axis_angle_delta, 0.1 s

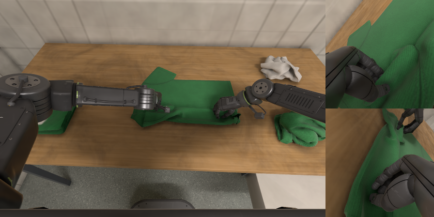R 487 -252 816, 0 0 -100, 20 98 0, 6, tips 13 30 104, 18 48 106, 3 49 105, -11 49 102, -23 51 92. L 534 25 817, 0 0 -100, -97 24 0, 4, tips 13 -31 104, 17 -47 105, 4 -49 105, -11 -47 102, -23 -49 92. Base. Head 0 55. Camera 126 -1 1394, 57 0 -82, 0 -100 0

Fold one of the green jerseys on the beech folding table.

right position: 0.0 -0.1 -0.2; rotation: -0.78 0.25 0.58 0.1; gripper: 0.8; thumb: 0.0 -0.1 0.1; index: 0.0 0.1 0.0; middle: 0.0 0.1 0.0; ring: 0.0 0.0 0.0
left position: -0.3 0.0 0.0; gripper: 0.0; thumb: 0.3 -2.8 -1.4; index: -0.1 1.5 -0.6; middle: 0.0 0.9 -0.4; ring: 0.0 0.4 0.0; little: 0.0 0.4 0.0
base: 0.0 0.0 0.0
